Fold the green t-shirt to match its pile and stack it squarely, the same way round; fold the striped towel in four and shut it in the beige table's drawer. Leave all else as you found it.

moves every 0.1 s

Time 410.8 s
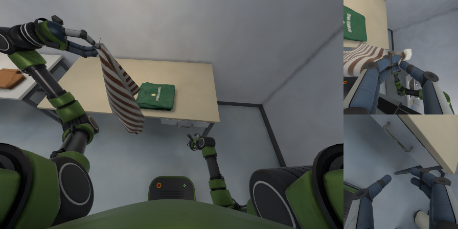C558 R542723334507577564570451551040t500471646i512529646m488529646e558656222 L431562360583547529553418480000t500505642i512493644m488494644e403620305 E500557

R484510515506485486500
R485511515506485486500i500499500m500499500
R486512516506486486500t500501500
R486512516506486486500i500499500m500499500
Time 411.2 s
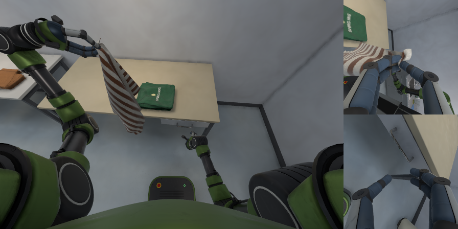C558 R537727339508571570551437558039t500472646i512528646m488528646e559657227 L430562360583547529554418480000t500505642i512493644m488494644e403619305 E500557

R486512517506486486500
R487512517505487485500i500499500m500499500
R487513517505487485500t500501500
R488513517505488485500i500499500m500499500
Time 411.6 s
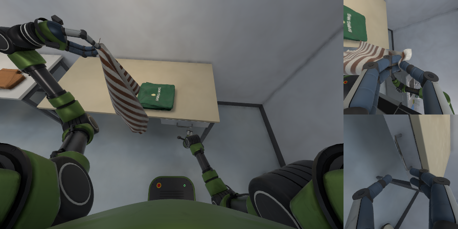C558 R532731346508565576531426560037t500473646i512527646m488527646e559658234 L430562360583547529554418480000t500505642i512493644m488494644e403619305 E500557

R488513518506488485500
R488513518506489485500i500499500m500499500
R489513517505489486500
R492509512503492490500
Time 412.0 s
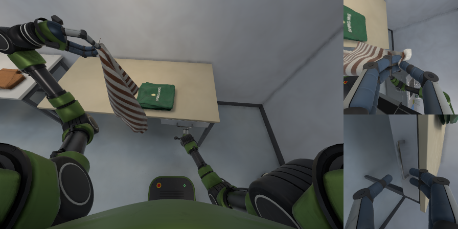C558 R528736352509558581510419558036t500473646i512526646m488526646e557658241 L430562360583547529554418480000t500505642i512493644m488494644e403619305 E500557

hold
hold
hold
hold
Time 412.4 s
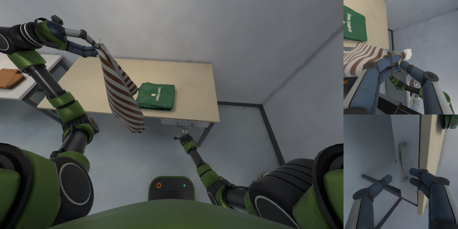C558 R527736353508558581506418557036t500473646i512526646m488526646e556658243 L431562360583547529554418480000t500505642i512493644m488494644e403619305 E500557

hold
L502499499
R502499499 L503499499
hold
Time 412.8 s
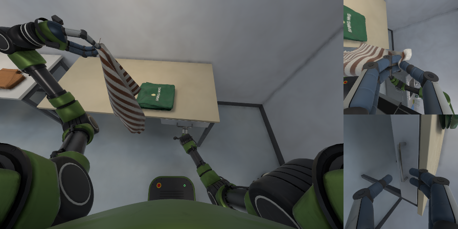C558 R527736353508558581506418557036t500473646i512526646m488526646e556658243 L431562360583547529553418480000t500505642i512493644m488494644e403619305 E500557

hold
hold
Li500518491
L502499499
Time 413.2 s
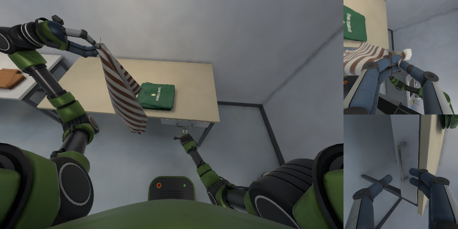C558 R528736353508558581506418557036t500473646i512526646m488526646e556658243 L431562360583547529554418480000t500505642i512493644m488494644e404620305 E500557

hold
hold
hold
hold
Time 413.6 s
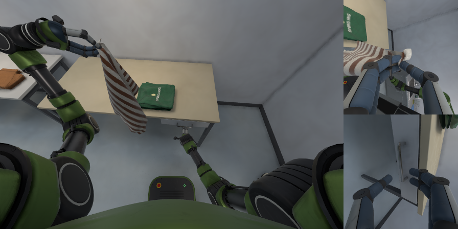C558 R528736353508558581506418557036t500473646i512526646m488526646e556658243 L431562360583547529554418480000t500505642i512493644m488494644e404620305 E500557

hold
hold
hold
hold
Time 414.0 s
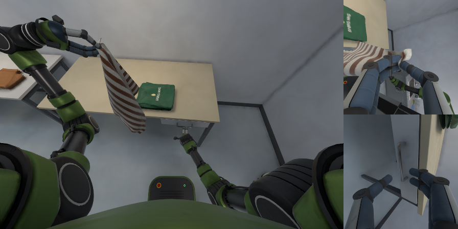C558 R528736353508558581506418557036t500473646i512526646m488526646e556658243 L431562360583547529554418480000t500505642i512493644m488494644e404620305 E500557

hold
hold
hold
hold
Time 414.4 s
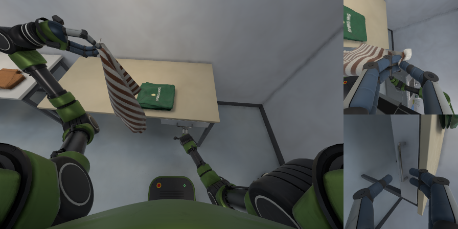C558 R528736353508558581506418557036t500473646i512526646m488526646e556658243 L431562360583547529554418480000t500505642i512493644m488494644e404620305 E500557

hold
hold
hold
hold
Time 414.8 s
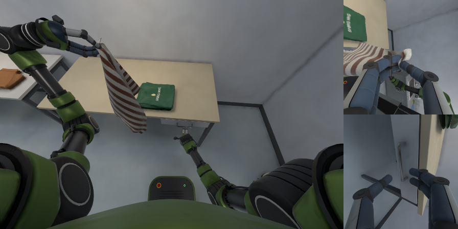C558 R528736353508558581506418557036t500473646i512526646m488526646e556658243 L431562360583547529554418480000t500505642i512493644m488494644e404620305 E500557

R501500500
R501502502
R501503504
R502504505
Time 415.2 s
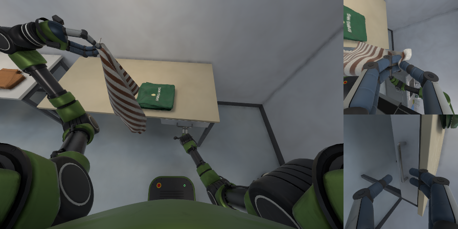C558 R528737354508558581506418557036t500473646i512526646m488526646e555658244 L431562360583547529554418480000t500505642i512493644m488494644e404620305 E500557

R502504505
R502504505
R502504505
R502504505
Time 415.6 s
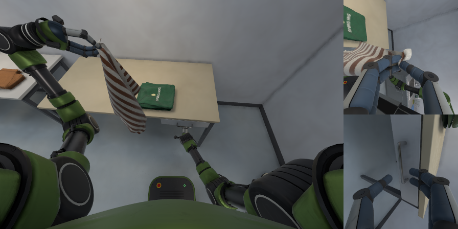C558 R528739355508558581506418557036t500473646i512526646m488526646e555658246 L431562360583547529554418480000t500505642i512493644m488494644e404620305 E500557

R502504505
R501503505
R501504505
R501504505
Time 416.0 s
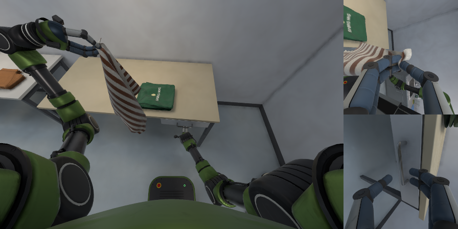C558 R528740357508558581506418557036t500473646i512526646m488526646e554658248 L431562360583547529554418480000t500505642i512493644m488494644e404620305 E500557

R502504505
R502504505
R501503505
R501504505
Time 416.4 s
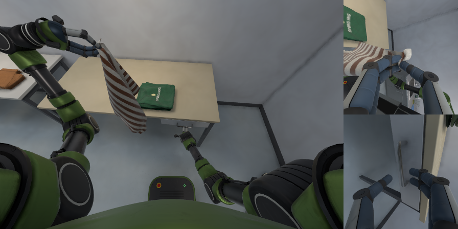C558 R528742359508558581506418557036t500473646i512526646m488526646e553657251 L431562360583547529554418480000t500505642i512493644m488494644e404620305 E500557

R502504505
R502504505
R502504505
R501504505
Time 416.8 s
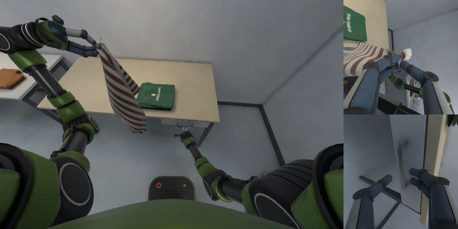C558 R529743361508558581506418557036t500473646i512526646m488526646e552657253 L431562360583547529554418480000t500505642i512493644m488494644e404620305 E500557

R502504505
R501504505
R501504505
R501504505
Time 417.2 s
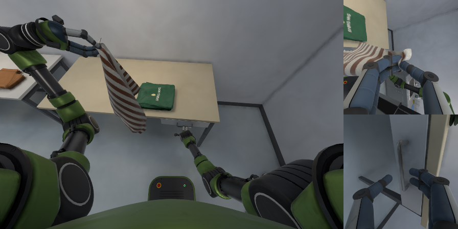C558 R529745363508558581506418557036t500473646i512526646m488526646e551657256 L431562360583547529554418480000t500505642i512493644m488494644e404620305 E500557

R502504505
R502504505501500500500
R501503505
R501504505
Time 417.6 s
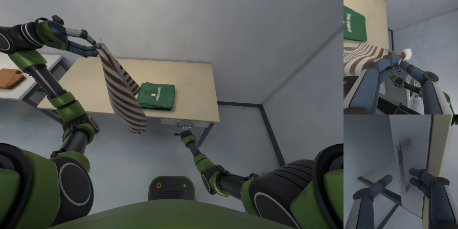C558 R529746365508557582506418557036t500473646i512526646m488526646e551656259 L431562360583547529554418480000t500505642i512493644m488494644e404620305 E500557

R501504505
R502504505
R502503505i500499500m500499500
R502503505
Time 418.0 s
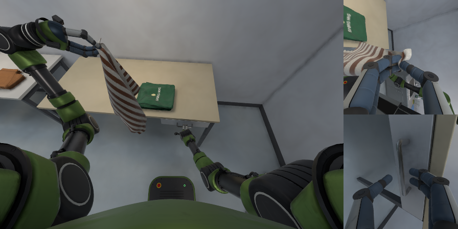C558 R530748367508557582506418557035t500473646i512526646m488526646e550656262 L431562360583547529554418480000t500505642i512493644m488494644e404620305 E500557

R502503505
R502504505t500501500
R501503506t500505499i500497500m500497500
R501504505t500501500i500500501m500500501
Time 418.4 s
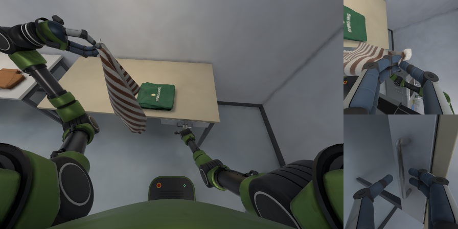C558 R530749369508557582506418556031t500475645i512524646m488524646e549655265 L431562360583547529554418480000t500505642i512493644m488494644e404620305 E500557

R501503505t500501500i500499500m500499500
R502504505
R502503506
R502504505
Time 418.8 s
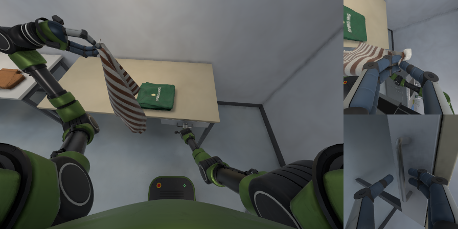C558 R530751371508557582506418557031t500475645i512524646m488524646e548654268 L431562360583547529554418480000t500505642i512493644m488494644e404620305 E500557

R501503504
hold
hold
hold
Rt500505500i500495500m500495500
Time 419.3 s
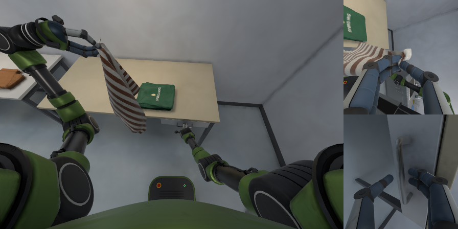C558 R530751372508557582506418557031t500475645i512524646m488524646e547653270 L431562360583547529554418480000t500505642i512493644m488494644e404620305 E500557

hold
hold
Rt500507498i500495499m500495499
Rt500501500i500499500m500499500
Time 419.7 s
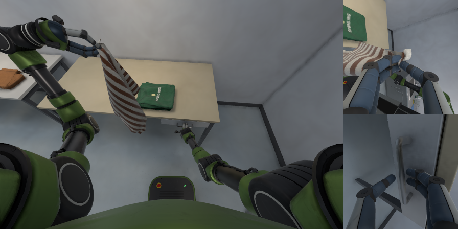C558 R530751372508557582506418557021t500481645i512519646m488519646e547653270 L431562360583547529554418480000t500505642i512493644m488494644e404620305 E500557

hold
Rt500503501i500496501m500496501
hold
hold
Rt500507498i500494498m500494498
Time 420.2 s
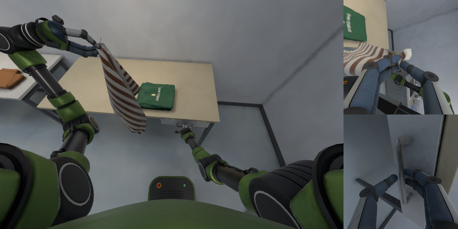C558 R530751372508557582506418557012t500485645i512514647m488515647e547653270 L431562360583547529554418480000t500505642i512493644m488494644e404620305 E500557

Rt500503500i500496500m500496500
Rt500504500i500495500m500495500
Rt500503501i500496501m500496501
Rt500504500i500495500m500495500
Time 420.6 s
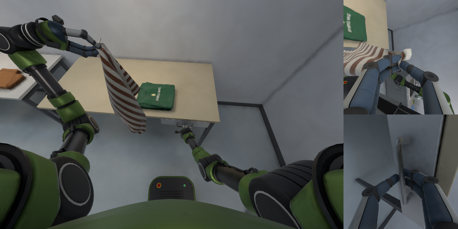C558 R530751372508557582506418557003t500490645i512510647m488510647e547653270 L431562360583547529554418480000t500505642i512493644m488494644e404620305 E500557

Rt500504500i500494499m500494499
Rt500505498i500495498m500494498
Rt500515491i500487493m500487493
Rt500524484i500480488m500479488
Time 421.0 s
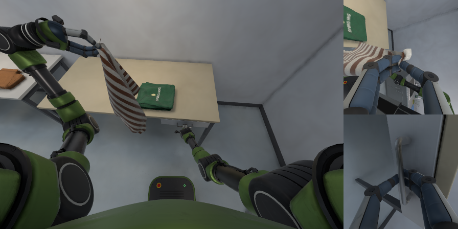C558 R530751372508557582506418557000t500494644i512506646m488506646e547653271 L431562360583547529554418480000t500505642i512493644m488494644e404620304 E500557

Rt500525483i500479487m500478487
Ri500481490m500482490
Rt500521486m500483490
Rt500521487i500483491
hold
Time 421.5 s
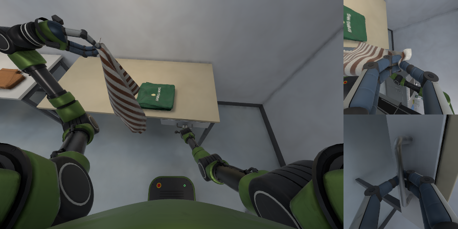C558 R530752372508557582506418557000t500497642i512501644m488502644e547653270 L431562360583547529554418480000t500505642i512493644m488494644e404620304 E500557

hold
hold
hold
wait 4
R500496497
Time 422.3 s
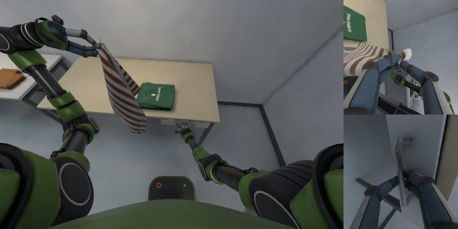C558 R530752372508557582506418557000t500497642i512501644m488502644e547653270 L431562360583547529554418480000t500505642i512493644m488494644e404620304 E500557

R500497494
R500497492
R499497491500500500500
R499497491
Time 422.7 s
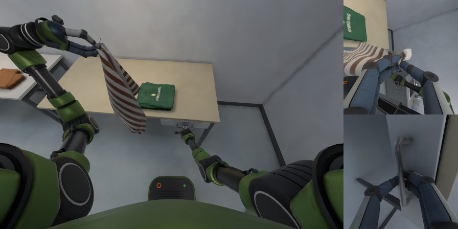C558 R530752370509557582506418557000t500497642i512501644m488502644e548653268 L431562360583547529553418480000t500505642i512493644m488494644e404620304 E500557

R499497491
R499497491
R499497491
R499497491
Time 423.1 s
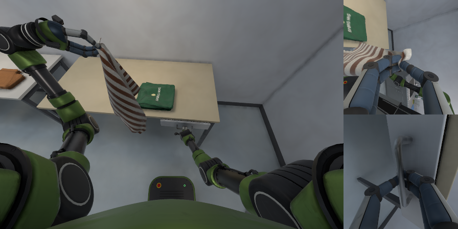C558 R530752368509557582506418557000t500497642i512501644m488502644e548654266 L431562360583547529554418480000t500505642i512493644m488494644e404620304 E500557

R500497491
R500496493
hold
hold
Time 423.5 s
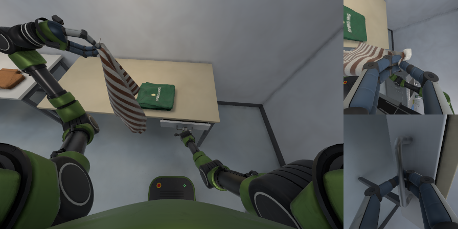C558 R530752366509557581506418557000t500497642i512501644m488502644e549655264 L431562360583547529554418480000t500505642i512493644m488494644e404620304 E500557

hold
hold
R500497496t500522486
R499497491
R498497485
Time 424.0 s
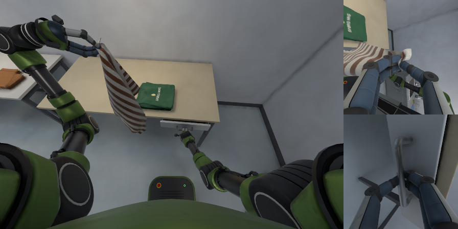C558 R529752365509557582506418557000t500498642i512501644m488502644e549655263 L431562360583547529554418480000t500505642i512493644m488494644e404620304 E500557

R498496479
R497496475
R497496473
R497497471
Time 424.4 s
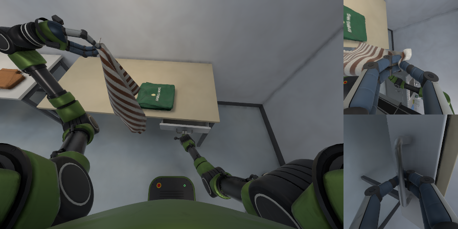C558 R529752357509557581506418557000t500498642i512501644m488502644e551657256 L431562360583547529554418480000t500505642i512493644m488494644e403620304 E500557

R496497470
R496496468
R496496467
R496496466
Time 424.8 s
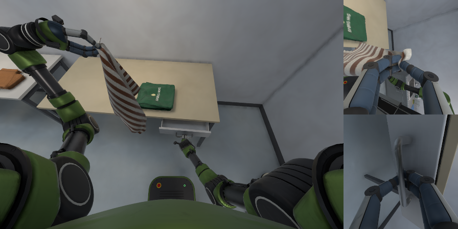C558 R528752347509557581506418557000t500498642i512501644m488502644e554658247 L431562360583547529554418480000t500505642i512493644m488494644e403620304 E500557

R495496466
R495496466
R495496467
R495496468
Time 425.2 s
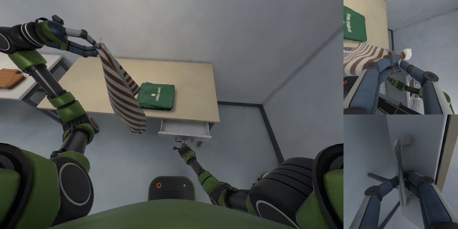C558 R527752337509557581506418557000t500498642i512501644m488502644e558658239 L431562360583547529554418480000t500505642i512493644m488494644e403620304 E500557

R495496469
R495496471
R495496473
R495496476
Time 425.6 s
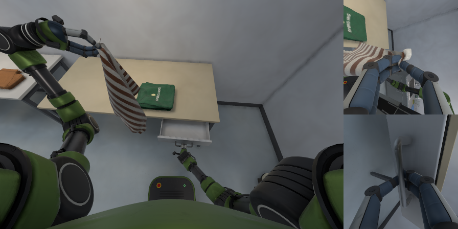C558 R526752328509557581506418557000t500498642i512501644m488501644e562657233 L431562360583547529554418480000t500505642i512493644m488494644e403620304 E500557

R496496479
R497496483
hold
hold
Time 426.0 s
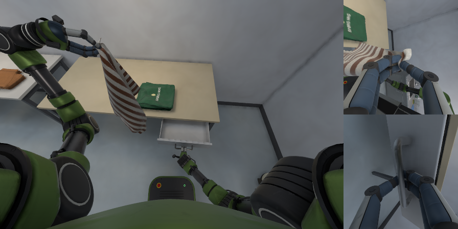C558 R525752323509557581506418557000t500498642i512501644m488501644e565657231 L431562360583547529554418480000t500505642i512493644m488494644e403620305 E500557

hold
R498496499500501500500
hold
hold
hold
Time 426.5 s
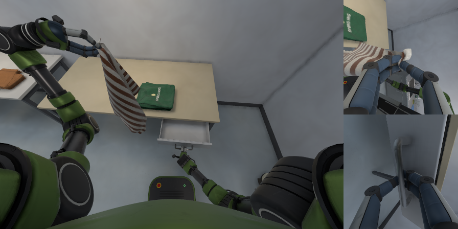C558 R525752323510558581506418557000t500498642i512501644m488501644e565657231 L431562360583547529554418480000t500505642i512493644m488494644e403619305 E500557

hold
R498496497
R497496494
R497496492
R497496491
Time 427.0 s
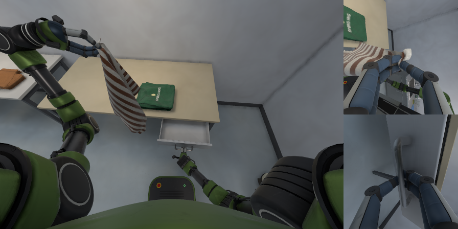C558 R525752321510558581506418557000t500498642i512501644m488501644e565657230 L431562360583547529554418480000t500505642i512493644m488494644e403620304 E500557

R498496492
R497496492
R497496492
R497496491
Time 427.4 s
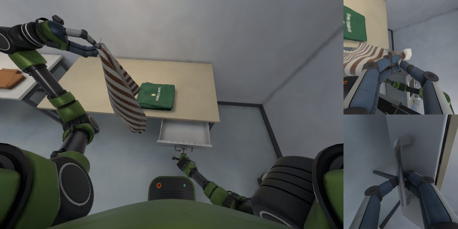C558 R525752319510558581506418557000t500498642i512501644m488501644e567656229 L431562360583547529554418480000t500505642i512493644m488494644e403620305 E500557

R498496491
R497496491
R497496492
R497496492
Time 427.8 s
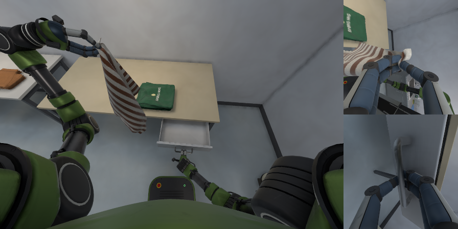C558 R525752316510558581506418557000t500498642i512501644m488501644e568656229 L431562360583547529554418480000t500505642i512493644m488494644e403620305 E500557

R497496492
R497496491500499501500
R497496491
R497496491
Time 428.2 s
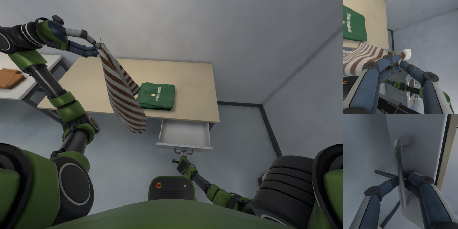C558 R524752314509558581506418557000t500498642i512501644m488501644e570656228 L431562360583547529554418480000t500505642i512493644m488494644e403619305 E500557

R497496492
R497496492
R497496492
R497496491
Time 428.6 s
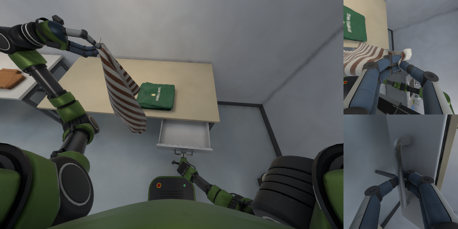C558 R524752311509558581506418557000t500498642i512501644m488501644e571656227 L431562360583547529554418480000t500505642i512493644m488494644e403619305 E500557

R497496491
R497496491
R497496492
R497496492
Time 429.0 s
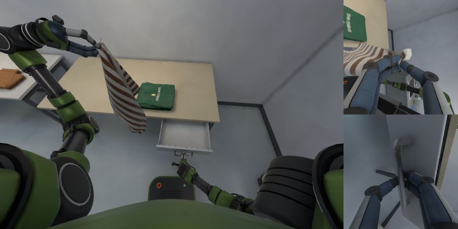C558 R524752309509558581506418557000t500498642i512501644m488501644e573655227 L431562360583547529554418480000t500505642i512493644m488494644e403620305 E500557

R497497491
R497497491
R497496491
R497496491
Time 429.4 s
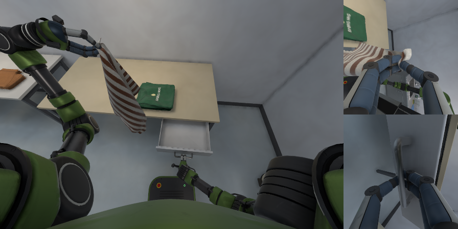C558 R524752306509558581506418557000t500498642i512501644m488501644e574655227 L431562360583547529554418480000t500505642i512493644m488494644e403620305 E500557

R497496491
R497496492
R497496492
R497496492
